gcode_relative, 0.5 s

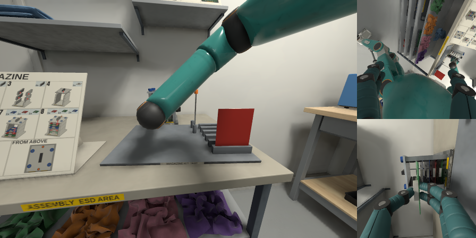R 598 -387 147, 74 -67 -3, -2 2 -100, 5, tips 0 -11 144, 12 11 146, -12 11 146. L 94 362 85, 40 -71 -58, 61 -27 75, 126, tips 0 75 145, 12 -74 147, -12 -74 147. Base. Head -46 16. Camera 173 -67 229, 67 -69 -28, -72 -70 0

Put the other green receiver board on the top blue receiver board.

T1 G91 G1 X8.8 Y-8.5 Z0.2 A0.4 B0.4 C0.0 S0.0
